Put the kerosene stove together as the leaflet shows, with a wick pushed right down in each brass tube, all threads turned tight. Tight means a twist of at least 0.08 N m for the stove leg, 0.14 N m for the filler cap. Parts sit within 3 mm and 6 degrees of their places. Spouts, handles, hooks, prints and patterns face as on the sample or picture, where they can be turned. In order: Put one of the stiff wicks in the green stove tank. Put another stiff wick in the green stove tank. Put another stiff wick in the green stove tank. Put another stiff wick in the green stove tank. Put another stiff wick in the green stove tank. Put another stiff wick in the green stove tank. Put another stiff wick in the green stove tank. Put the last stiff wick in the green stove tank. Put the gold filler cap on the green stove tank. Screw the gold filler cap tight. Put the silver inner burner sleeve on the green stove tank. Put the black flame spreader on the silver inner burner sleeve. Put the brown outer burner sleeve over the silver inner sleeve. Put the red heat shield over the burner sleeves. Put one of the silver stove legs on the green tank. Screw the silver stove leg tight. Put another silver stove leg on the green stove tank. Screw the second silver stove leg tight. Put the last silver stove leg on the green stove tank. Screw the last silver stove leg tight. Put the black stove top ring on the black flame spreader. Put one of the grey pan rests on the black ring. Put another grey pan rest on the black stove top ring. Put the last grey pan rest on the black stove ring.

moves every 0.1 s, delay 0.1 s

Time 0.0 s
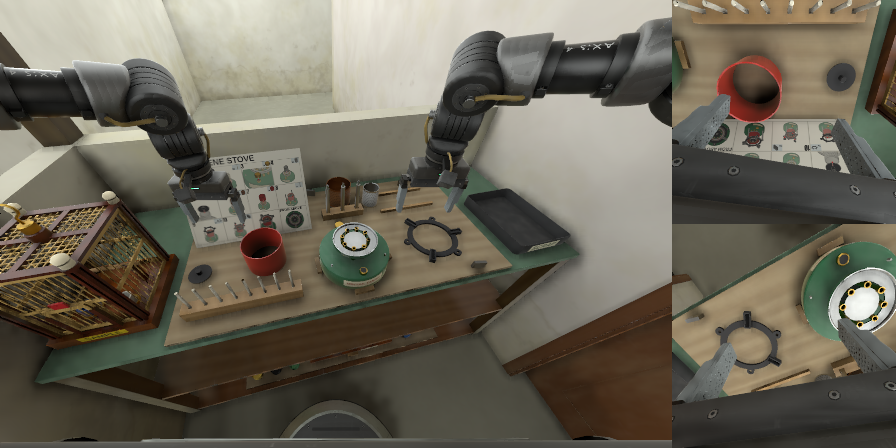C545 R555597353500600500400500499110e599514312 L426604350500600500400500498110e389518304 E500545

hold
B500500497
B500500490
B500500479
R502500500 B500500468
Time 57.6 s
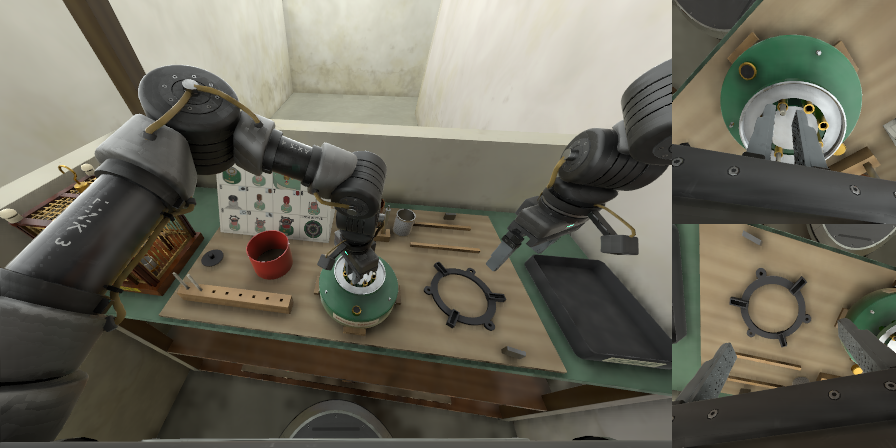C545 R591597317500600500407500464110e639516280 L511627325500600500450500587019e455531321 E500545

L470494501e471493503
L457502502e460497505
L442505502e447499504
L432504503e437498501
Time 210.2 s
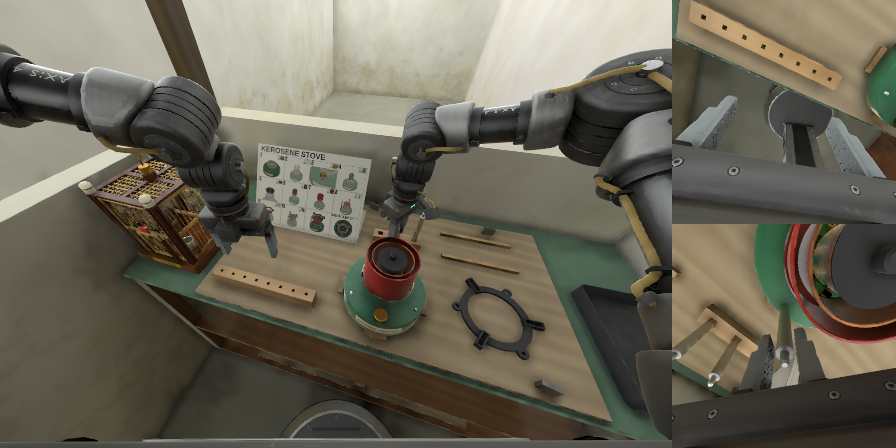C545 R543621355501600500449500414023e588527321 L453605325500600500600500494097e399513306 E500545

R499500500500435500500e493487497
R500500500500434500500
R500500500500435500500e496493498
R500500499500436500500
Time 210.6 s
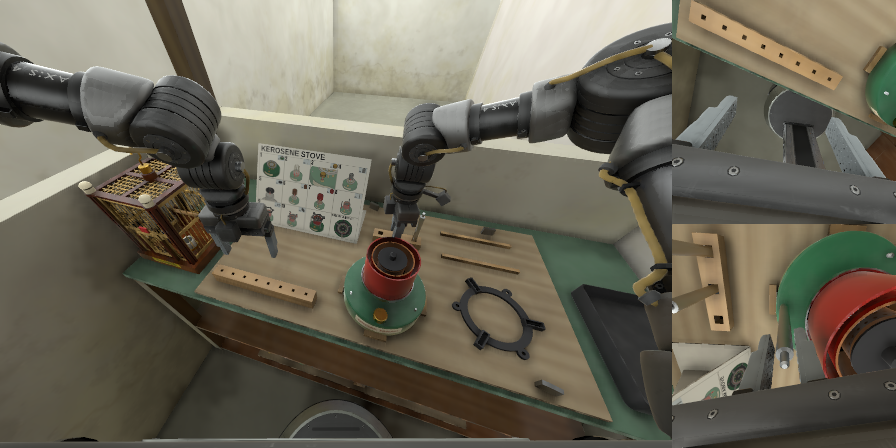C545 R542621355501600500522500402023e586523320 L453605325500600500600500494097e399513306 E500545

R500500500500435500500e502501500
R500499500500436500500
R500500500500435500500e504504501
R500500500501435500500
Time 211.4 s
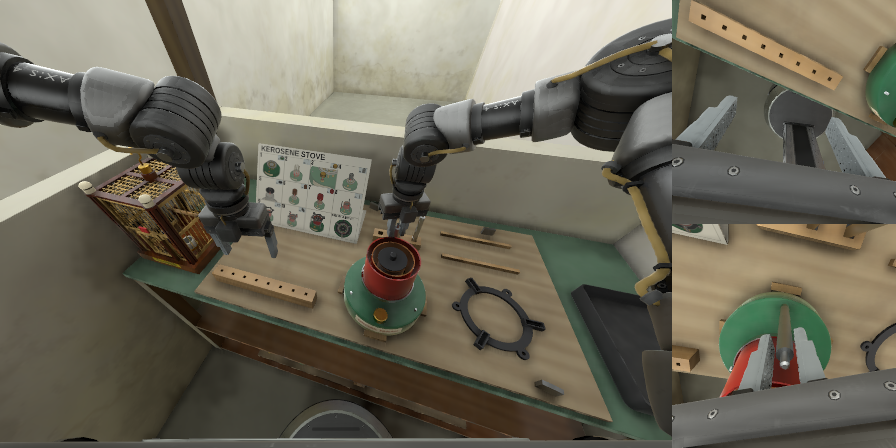C545 R542621355500600500594500535023e586522320 L453605325500600500600500494097e399513306 E500545

R500500499500434500500e503502500
R500500500500435500500
R500500500500434501500e501501500
R501500500500434500500e501501500
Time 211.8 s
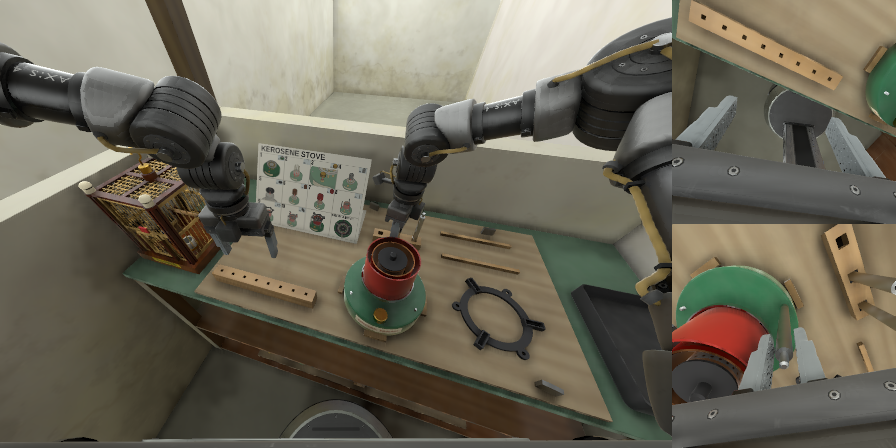C545 R543621354500600500534500594023e586522320 L453605325500600500600500494097e399513306 E500545

R500500500500435500500
R500500500500435500500e499502501
R500499500500437500500
R499500500500446500500
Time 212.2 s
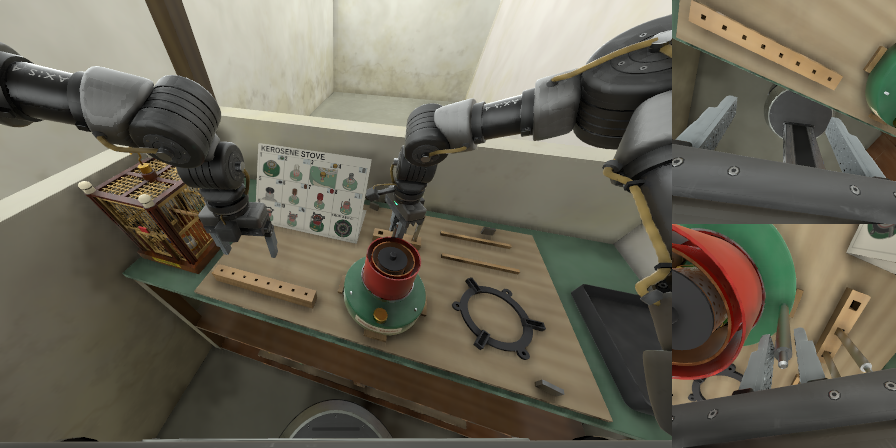C545 R543621355499600500451500587023e586522320 L453605325500600500600500494097e399513306 E500545

R500500500500458500477
R500500500500474500500
R500499500500489500500
R500499500500509500500
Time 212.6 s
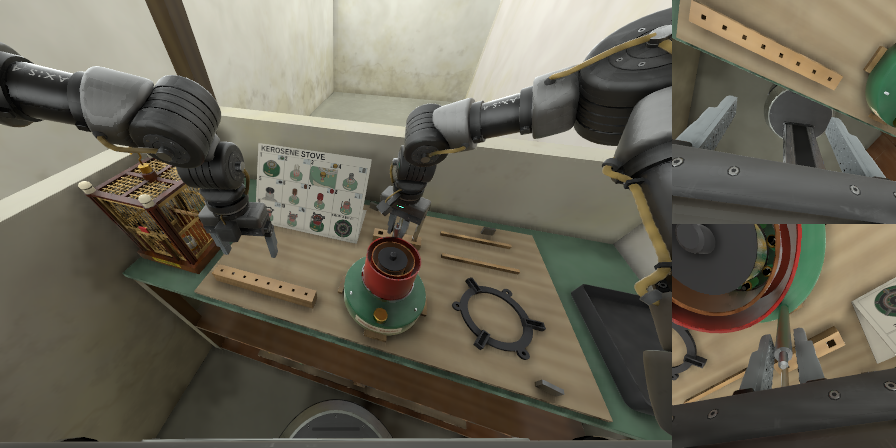C545 R543621355500600499415500553015e585520319 L454605325500600500600500494097e399513306 E500545

R500499500500526500500
R500500500500544500500
R500500500500557500500
R500500500500563500500
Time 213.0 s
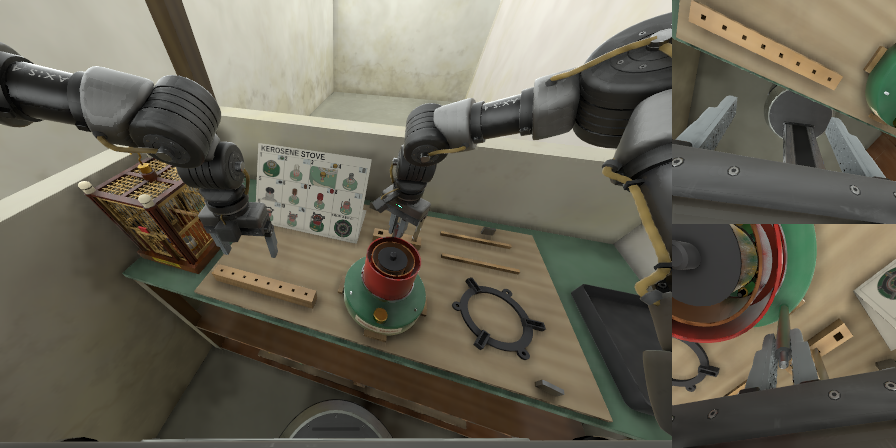C545 R543621355500600500450500587015e587523320 L453605325500600500600500494097e399513306 E500545

R500500500500565500500
R500500500500565500500
R500500500500566500500e506510502
R499500500500565500500
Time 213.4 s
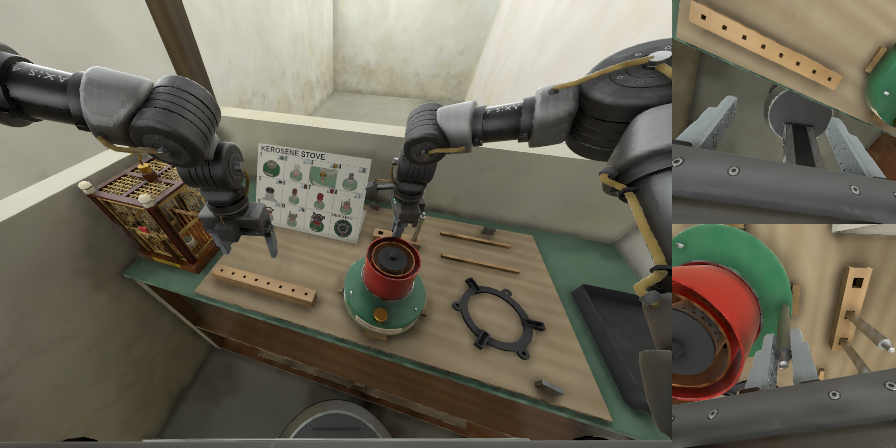C545 R543621354500600500522500597015e590528321 L453605325500600500600500494097e399513306 E500545

R499500500500565500500
R499500501500565501500e505510502
R500500501500566501500e502502500
R499500501500566500500
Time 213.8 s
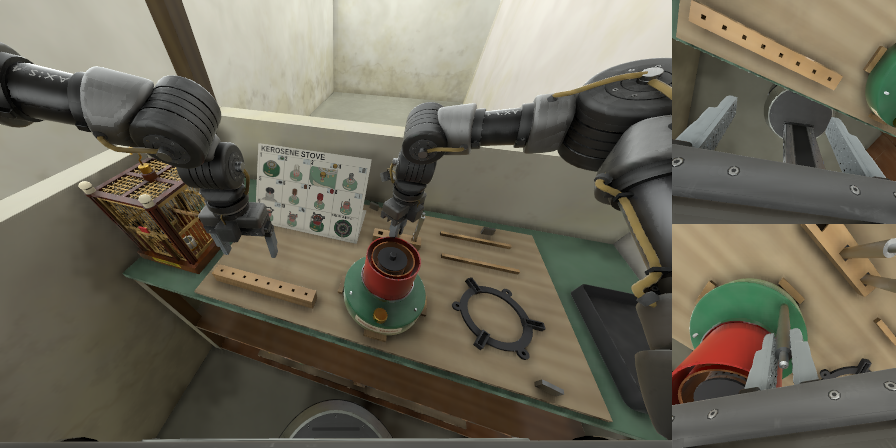C545 R542621354500600500589500546015e591531322 L453605325500600500600500494097e399513306 E500545

R500500501500565500500e498496499
R500500501500565500500
R500500501500565500500e497497500
R500500501500565500500e499499500
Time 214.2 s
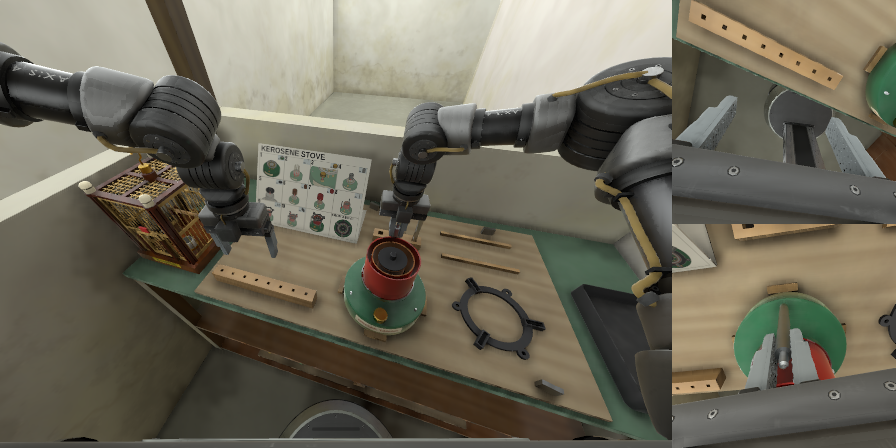C545 R542621354500600500588500453015e590531322 L454605325500600500600500494097e399513306 E500545

R500500501500565500500e499498500
R500500501500565500500e498498500
R500500501500565500500
R500500501500564500500e498498500
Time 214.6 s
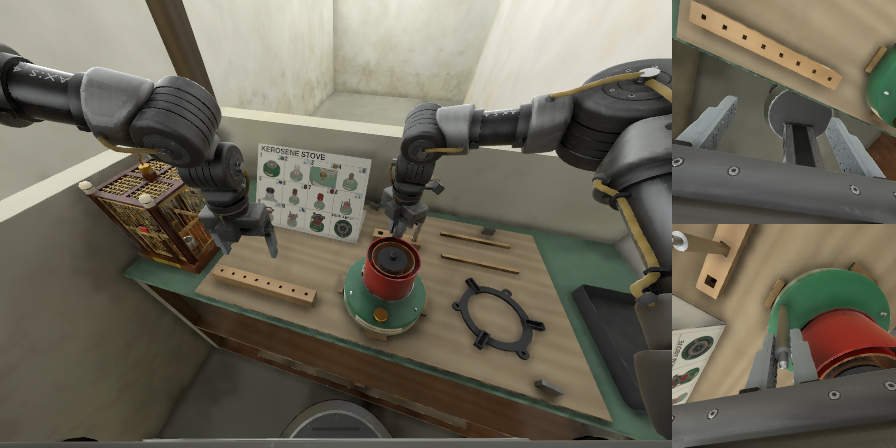C545 R542621354501600500523500403015e590531322 L453605325500600500600500494097e399513306 E500545

R501500501500565500500
R501500501500566500500e499499500
R501500501500566500500e499500500
R501500500500565500500
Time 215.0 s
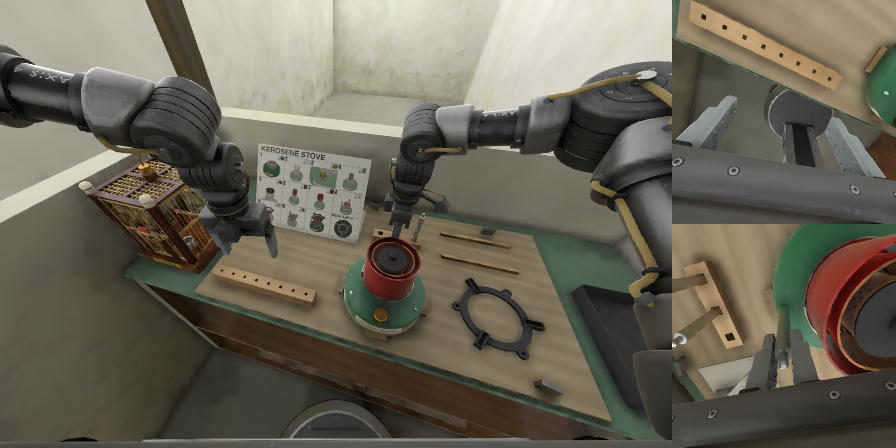C545 R542621355500600500449500414015e590531322 L454605325500600500600500494097e399513306 E500545

R501500500500563500500e499499500
R501500500500554500500
R501500500500541500510e499498500
R500500500500526500508
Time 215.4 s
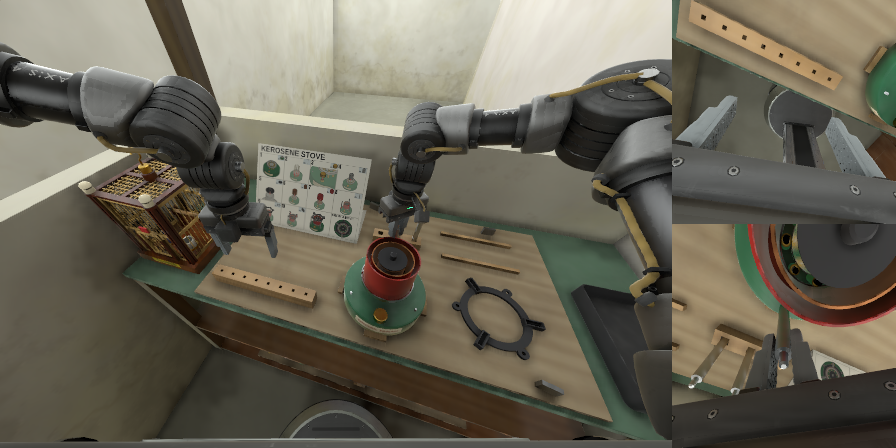C545 R543621355500600499404500474015e590532322 L454605325500600500600500494097e399513306 E500545

R500500500500513500500
hold
hold
hold
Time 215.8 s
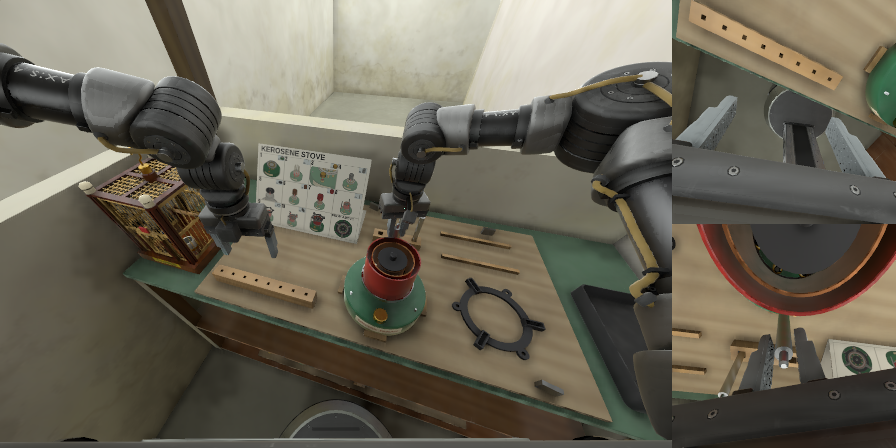C545 R542622355500600499400500491023e590532322 L453605325500600500600500494097e399513306 E500545

hold
hold
R500500500500487500500
R500500500500472500500
R500499500500455500500
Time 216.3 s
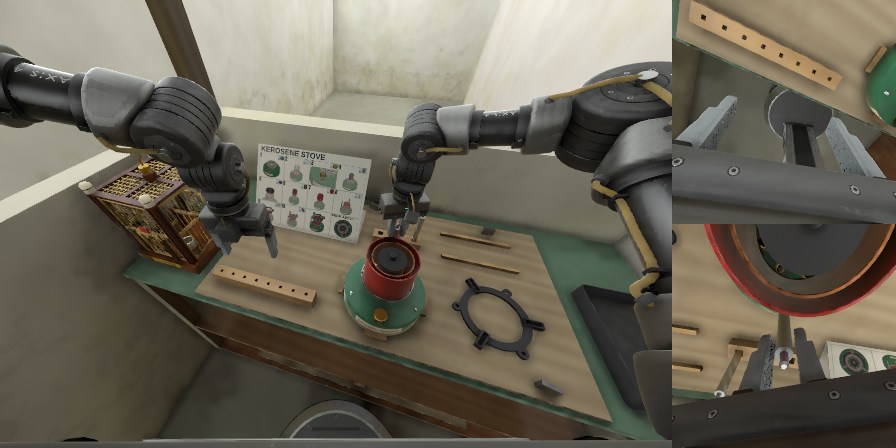C545 R543622355500600499403500475023e590531322 L453605325500600500600500494097e399513306 E500545

R500499500500444500500e494489498
R500499500500436500500
R499500499500435500500
R499500499500434500500e493487497
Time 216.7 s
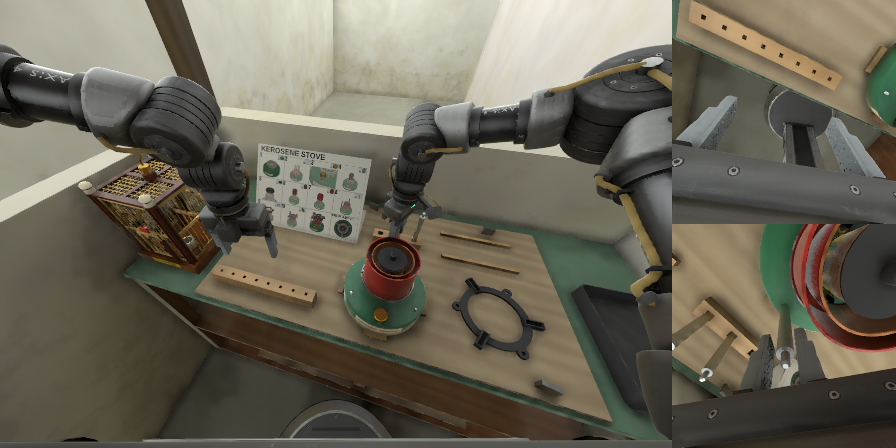C545 R542621355500600499449500414023e588527321 L454605325500600500600500494097e399513306 E500545

R500500499500436500500
R501500500501436500500
R500500500501435500500e498494498
R500500500500435500500
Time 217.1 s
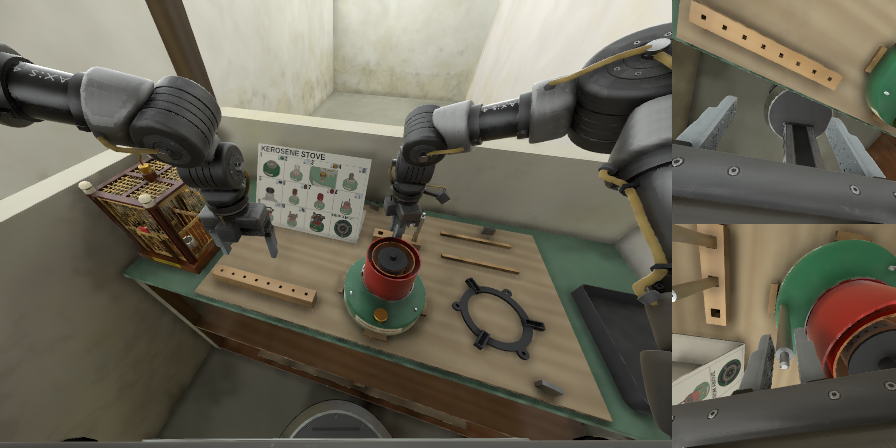C545 R542622355501600501542500409023e586523320 L453605325500600500600500494097e399513306 E500545

R500499500500435500500e500499500
R500499500500436500500
R500500499500435500500e504503500
R500500500500435500500
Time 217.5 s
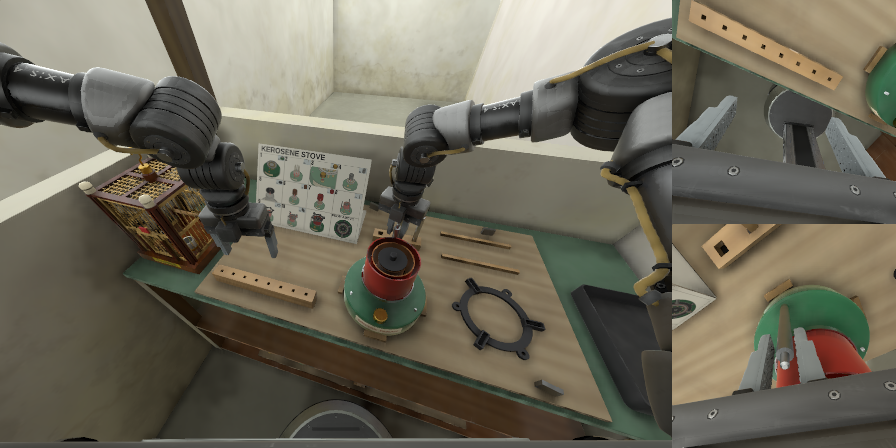C545 R542622354500600501592500462023e586522320 L453605325500600500600500494097e399513306 E500545

R500500500500434500500e504504500
R500499500500434500500
R500500499500435500500e503501500
R500500500500435500500
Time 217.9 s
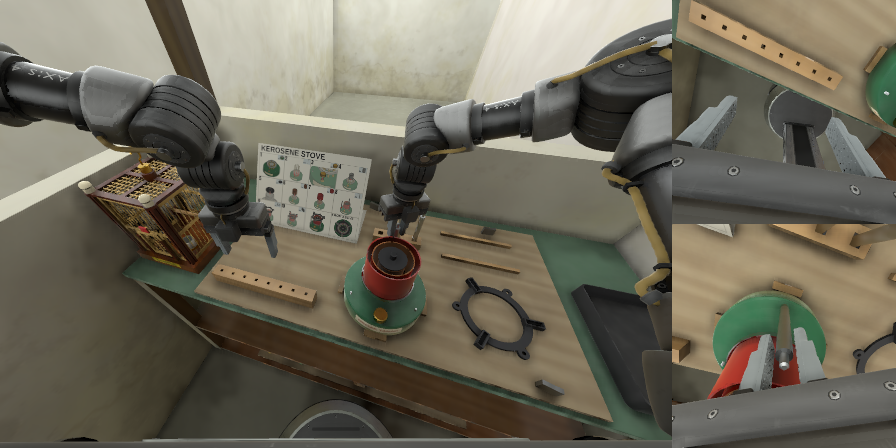C545 R542621354500600500584500555023e586523320 L453605325500600500600500494097e399513306 E500545

R501500500500435500500e503501500
R501500500500435500500
R500500500500435501500e503504501
R500500500500434500500
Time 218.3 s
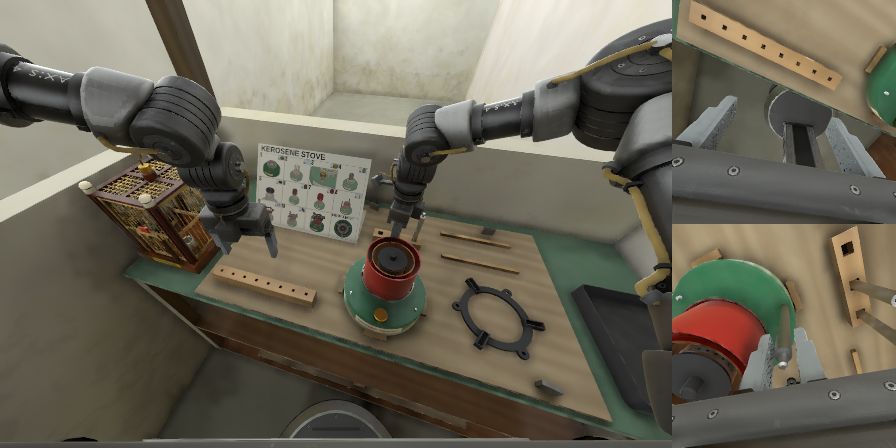C545 R543621355499600500513500599023e586522320 L453605325500600500600500494097e399513306 E500545

R500500500500435500500e501503501
R500499500500435500500
R499500500500436500500e498499500
R500500500500446500500
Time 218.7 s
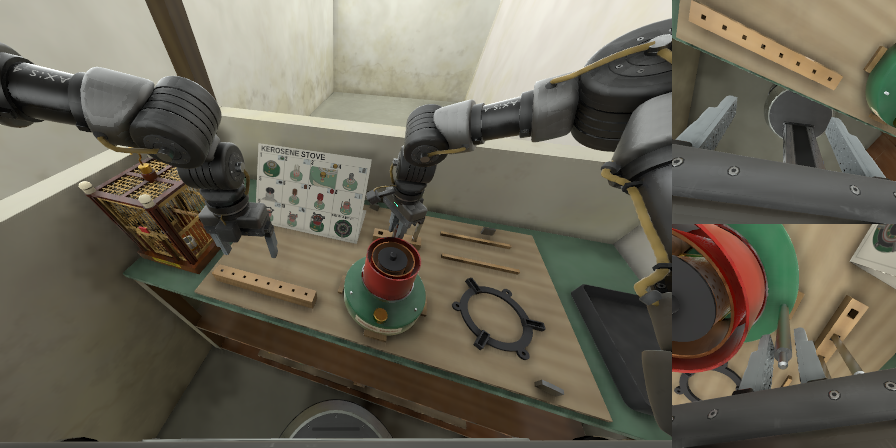C545 R543621355500600499443500582023e586522320 L453605325500600500600500494097e399513306 E500545

R500500500500457500477
R501500500500474500500
R500500500500489500500
R500500499500509500500
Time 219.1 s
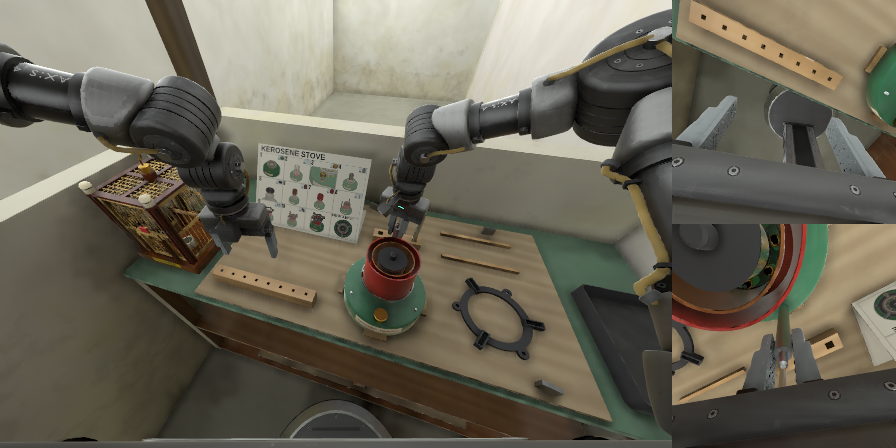C545 R543622355500600499415500552015e585521320 L453605325500600500600500494097e399513306 E500545

R500500500500527500500
R500500500500545500500
R500500500500557500500
R500500500500564500500e508510502
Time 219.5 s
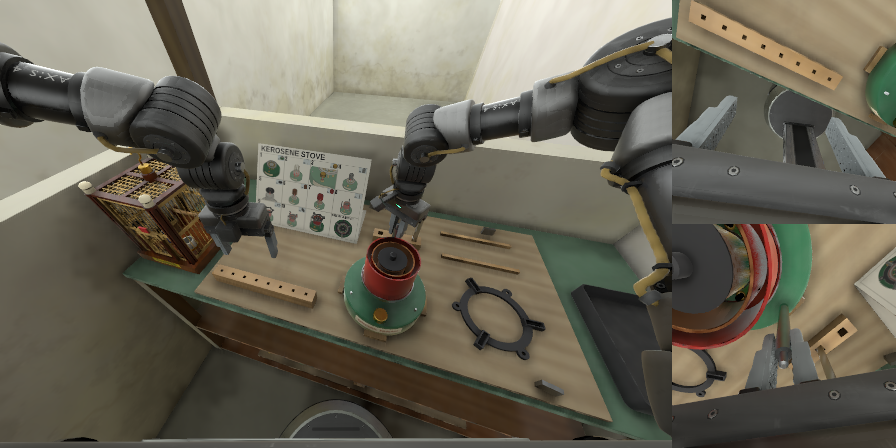C545 R543622355500600500451500587015e587524320 L453605325500600500600500494097e399513306 E500545

R500500500500565500500
R499500500500566500500
R499500500500566500500
R499500500500566501500
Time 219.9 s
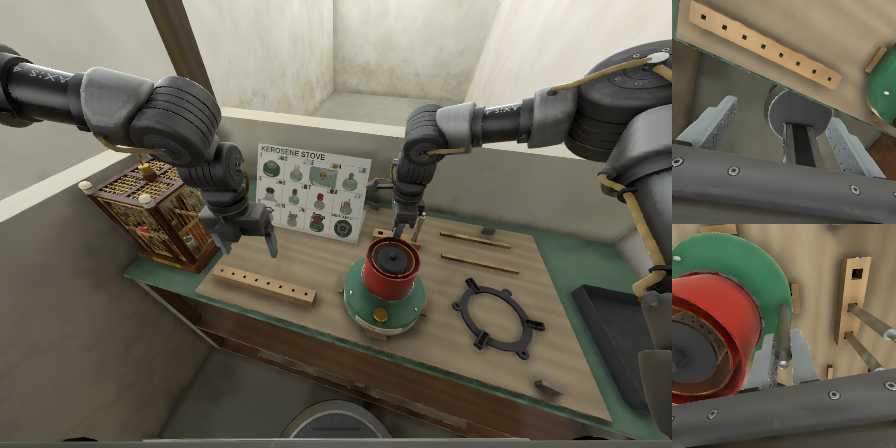C545 R543622354500600500533500594015e589528321 L453605325500600500600500494097e399513306 E500545

R499500501500566501500
R499500501500565500500e504508501
R499500501500566500500e500500500
R499500501500565500500
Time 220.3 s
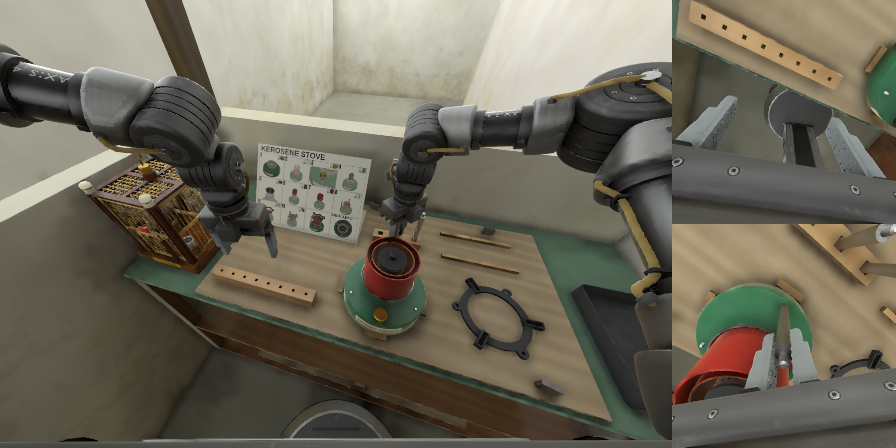C545 R543621354500600500594500535015e591532322 L453605325500600500600500494097e399513306 E500545

R500500501500565500500e500496499
R500500501500566500500
R500500502500566500500e499499500
R500500502500566500500e499499500
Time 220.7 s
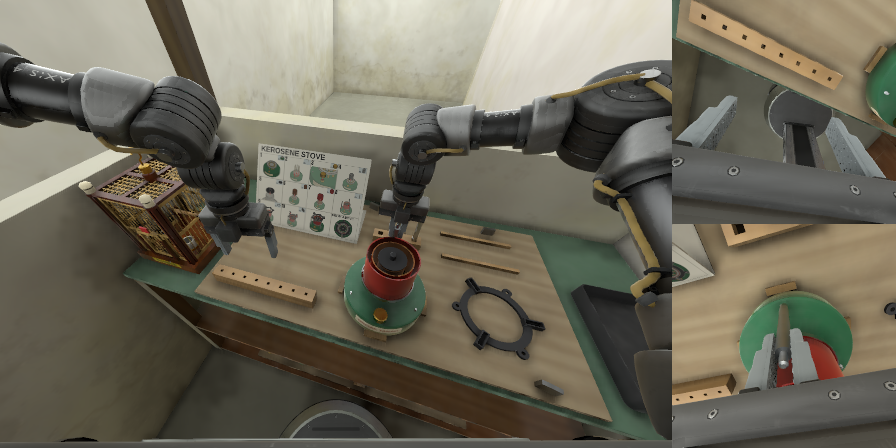C545 R542622354500600500587500451015e591532322 L454605325500600500600500494097e399513306 E500545

R500500502501564500500
R500500501500564500500e498496499
R501500501500565500500
R501500501500566500500e498496499
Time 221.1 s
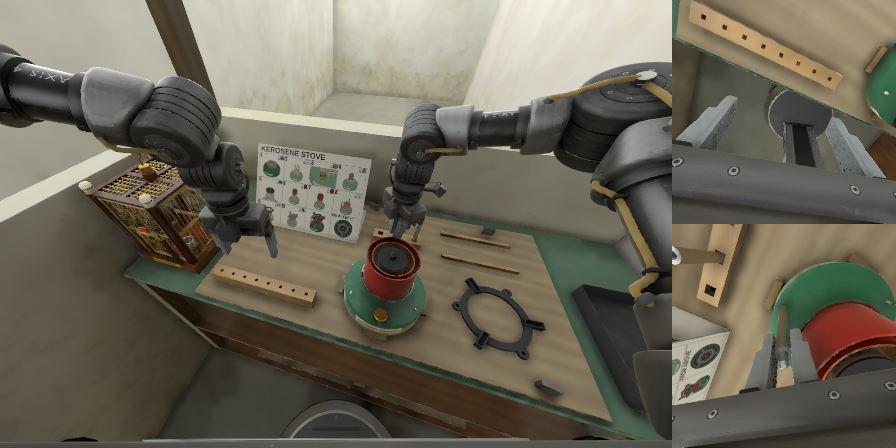C545 R542622354500600500510500401015e590531322 L454605325500600500600500494097e399513306 E500545

R501500501500566500500
R501500501500565500500e499498500
R501500501500566500500e499498500
R501500500500566500500
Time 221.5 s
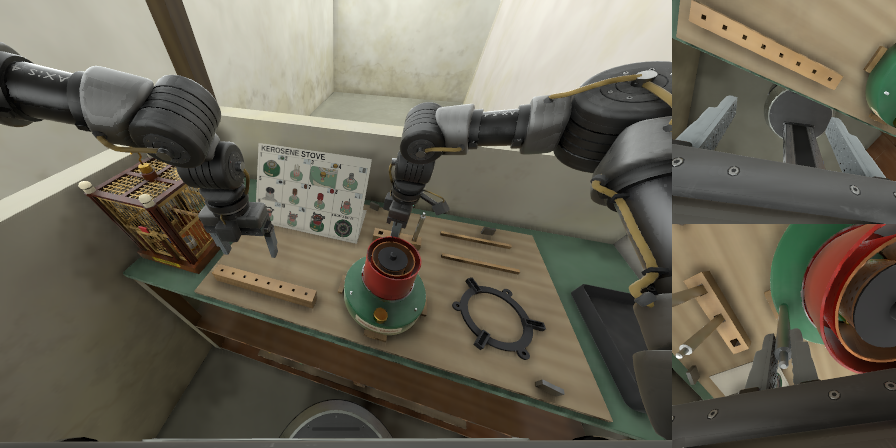C545 R542622355500600500439500421015e590531322 L453605325500600500600500494097e399513306 E500545

R501500500500564500500e500500500
R501500501500555500500
R501500500500542499500e499499500
R501500500500524500500
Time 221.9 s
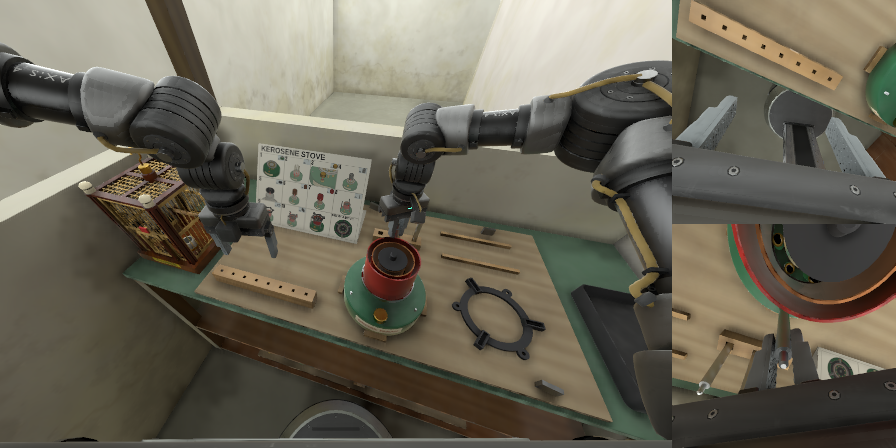C545 R543622355500600499401500486016e590532322 L454605325500600500600500494097e399513306 E500545

R501500500500511500500
hold
hold
R500500500500500500510
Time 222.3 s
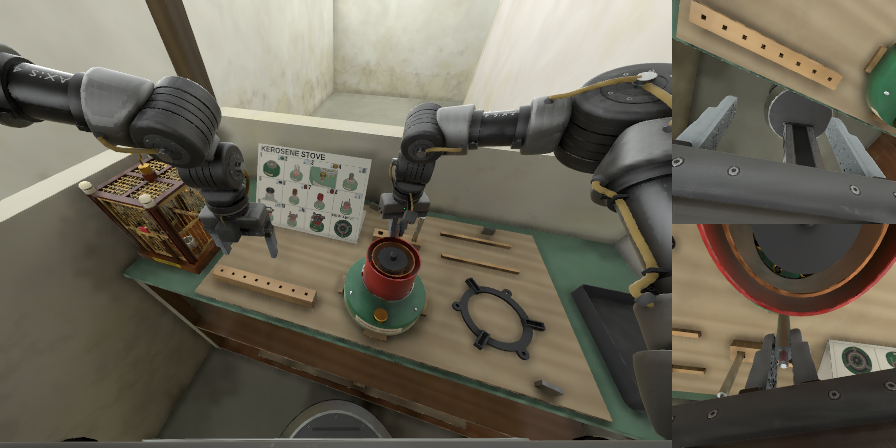C545 R543622355500600499400500490015e590532322 L454605325500600500600500494097e399513306 E500545

R500500500500500500508
hold
hold
hold
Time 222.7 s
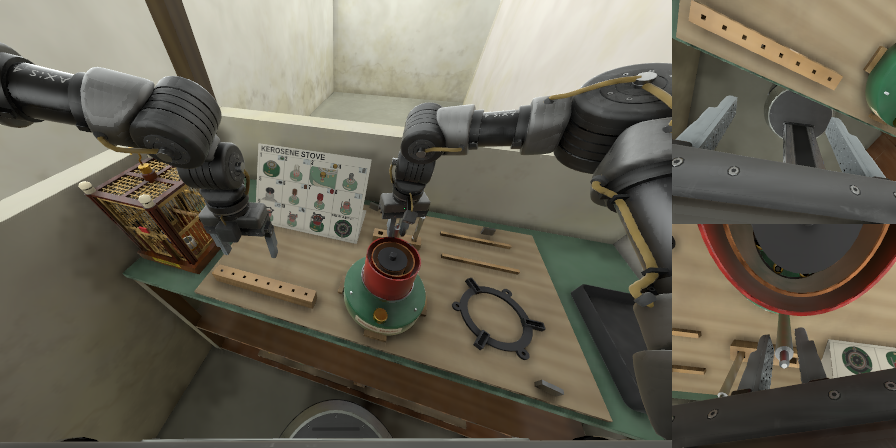C545 R543622355500600499400500490023e590532322 L453605325500600500600500494097e399513306 E500545

hold
R500500499500499500500
R500500500500490500500
R500500500500479500500
R500499500500466500500
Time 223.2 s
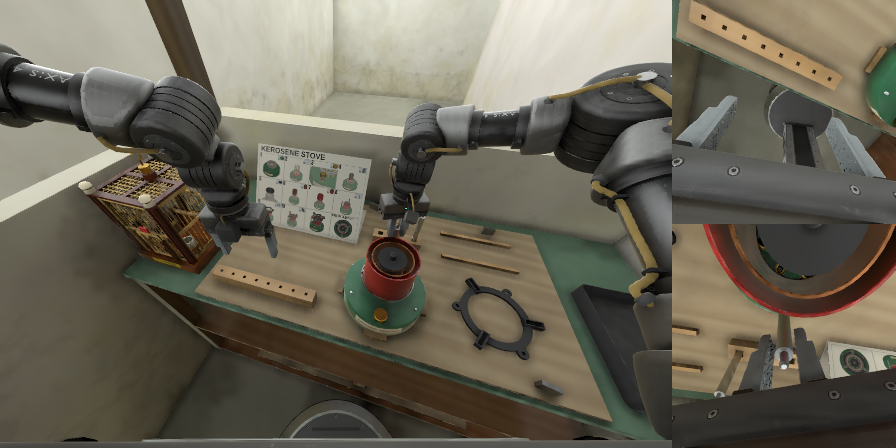C545 R542622355500600499402500478023e590532322 L453605325500600500600500494097e399513306 E500545

R500499500500457500500e495490498
R500499500500452500500
R500500499500452500500
R500500499500458500500
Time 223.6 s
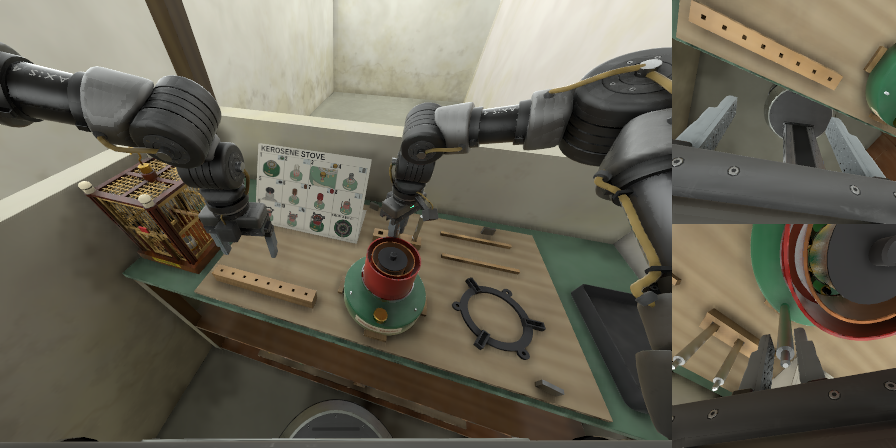C545 R543621355500600499431500428023e589528322 L454605325500600500600500494097e399513306 E500545

R500500500500467500477
R500500500500480500500e497492498
hold
R501500501501507500500
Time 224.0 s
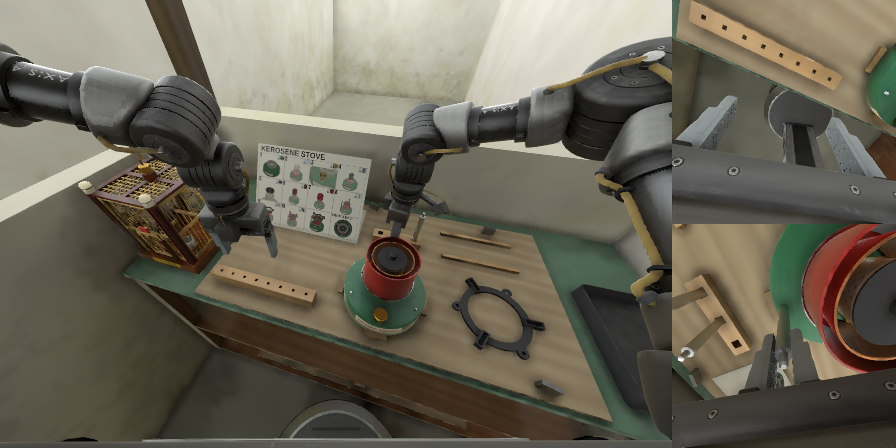C545 R542622355500600500457500410015e587526321 L454605325500600500600500494097e399513306 E500545

R501500501500521500500
R501500501500535500500
R500500501500545500500
R500500501500551500500
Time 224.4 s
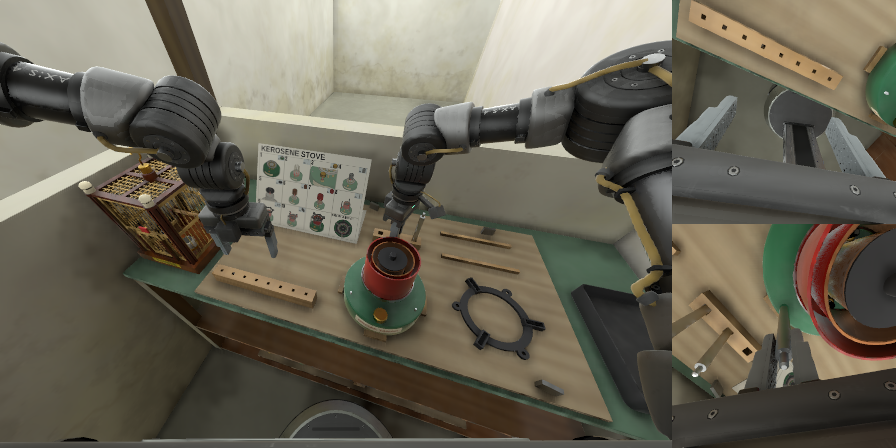C545 R542622355500600500421500438016e589529322 L453605325500600500600500494097e399513306 E500545

R500500501500551500500e503509502
R501500500500545500500
R501500500500534500500
R501500500500520500500
